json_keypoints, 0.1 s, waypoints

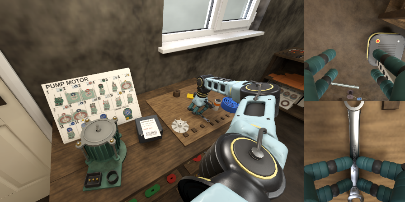R 288 -701 19, -1 0 -100, 36 93 0, 3, tips 19 -10 109, 19 10 109, -19 11 109, -19 -10 109. L 303 399 242, 0 0 -100, 0 -100 0, 56, tips 19 36 131, 19 -36 131, -19 -37 131, -19 36 131. Base. Head -49 37. Camera 108 -67 574, 52 -60 -61, -76 -65 0
{"right": {"points": [289.1, -701.7, 138.7, 284.2, -712.3, 18.7, 292.7, -690.4, 18.7], "thumb": [18.6, -9.5, 108.6], "index": [18.6, 10.1, 108.5], "middle": [-18.6, 10.5, 108.9], "ring": [-18.6, -10.2, 108.8]}, "left": {"points": [302.8, 399.2, 361.7, 303.3, 360.8, 241.7, 303.1, 437.1, 241.6], "thumb": [18.8, 36.0, 131.0], "index": [18.6, -36.4, 130.9], "middle": [-18.6, -36.5, 130.9], "ring": [-18.6, 36.3, 131.0]}, "base": [0.0, 0.0, 0.000], "head": [-0.861, 0.654]}

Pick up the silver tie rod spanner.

{"right": {"points": [297.1, -680.3, 160.3, 292.8, -689.2, 40.3, 300.0, -670.6, 40.3], "thumb": [18.7, -3.6, 104.6], "index": [18.6, 0.2, 101.4], "middle": [-18.6, -0.5, 100.8], "ring": [-18.6, -0.3, 100.8]}, "left": {"points": [302.9, 400.4, 361.4, 303.1, 361.6, 241.6, 302.9, 437.7, 241.1], "thumb": [18.8, 36.2, 131.0], "index": [18.6, -36.6, 130.9], "middle": [-18.6, -36.7, 130.9], "ring": [-18.6, 36.1, 131.0]}, "base": [0.0, -0.2, -0.001], "head": [-0.860, 0.654]}
